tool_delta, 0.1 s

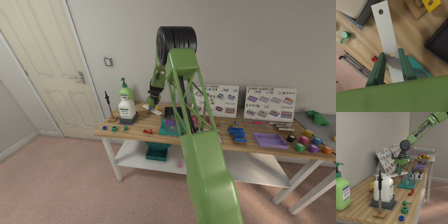R -138 569 914, -23 95 20, 67 1 74, 31. Base. Head -12 33. Camera 718, 0 54 84, 100 0 0

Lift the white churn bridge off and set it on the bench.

R523489543495501514469 B500500500 E501500
